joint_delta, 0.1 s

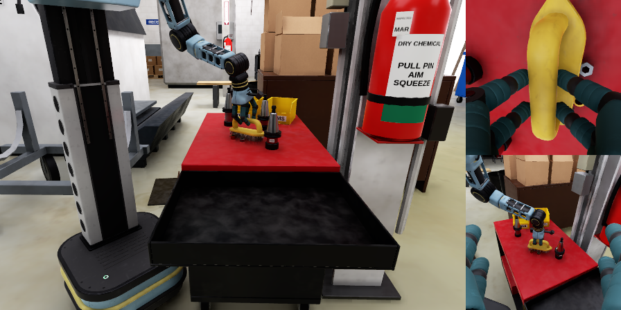R joints 38 31 -22 92 121 -90 23, 446 -70 1200, -28 94 -18, 95 30 7, 112, tips 19 -66 131, 19 66 131, -19 66 131, -19 -66 131. L joints -24 29 5 99 12 -79 102, 280 451 757, -4 30 -95, 14 -94 -30, 19, tips 19 16 130, 19 -19 131, -19 -18 131, -19 17 130. Torso joints 806. Camera 1034 -347 1022, -68 65 -35, 69 72 0

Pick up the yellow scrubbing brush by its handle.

L534439498503454430610485t500486495i500524489m500522490r500479490
